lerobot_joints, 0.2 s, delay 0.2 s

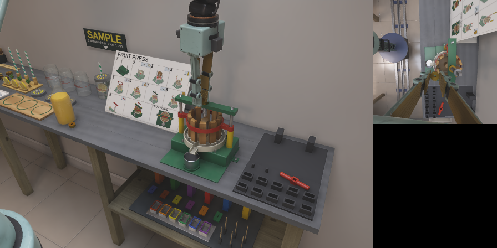R joints 18 27 106 1 47 -100, 701 -213 277, -1 1 -100, 99 -15 -1, 29. Torso joints 152. Camera -55 -586 737, 72 41 -56, 48 -88 -2
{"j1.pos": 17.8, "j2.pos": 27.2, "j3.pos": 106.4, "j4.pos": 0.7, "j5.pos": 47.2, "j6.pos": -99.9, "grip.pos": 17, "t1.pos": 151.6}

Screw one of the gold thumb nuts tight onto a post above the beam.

{"j1.pos": 21.6, "j2.pos": 31.8, "j3.pos": 95.1, "j4.pos": 0.1, "j5.pos": 53.1, "j6.pos": -116.9, "grip.pos": 14, "t1.pos": 151.6}
